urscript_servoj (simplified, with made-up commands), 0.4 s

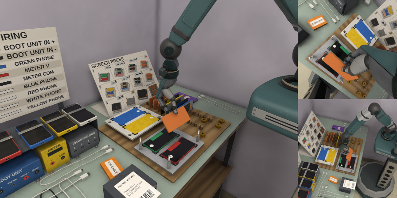R joints -35 32 117 32 26, 368 253 174, -61 -10 -79, 78 11 -62, 1, tips 15 39 124, 24 54 125, 7 54 125. Torso joints 742. Base. Camera -70 735 563, 69 -56 -46, -63 -77 1
servoj([-0.6148, 0.5620, 2.0382, 0.5647, 0.4617])
rq_move(254)
set_thumb([0.015, 0.039, 0.124])
set_index([0.024, 0.054, 0.125])
set_middle([0.007, 0.054, 0.125])
set_torso([0.742])
set_base([0.000, 0.000, 0.0000])

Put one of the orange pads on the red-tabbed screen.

servoj([-0.6790, 0.7183, 2.0014, 0.5054, 0.5061])
rq_move(255)
set_thumb([0.016, 0.049, 0.121])
set_index([0.022, 0.050, 0.124])
set_middle([0.006, 0.050, 0.123])
set_base([0.000, 0.000, 0.0006])
